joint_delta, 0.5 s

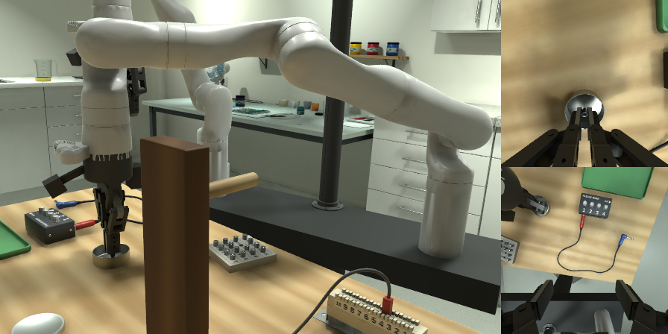R joints -18 27 -49 81 20 81 148, 495 -224 230, 0 0 -100, 0 -100 0, 85. L joints 30 71 -31 22 30 90 163, 639 -77 43, 1 0 -100, -41 -91 0, 8. Camera 1087 494 347, -81 -54 -25, -56 83 3

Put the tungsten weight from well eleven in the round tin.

L499499500507500495498510
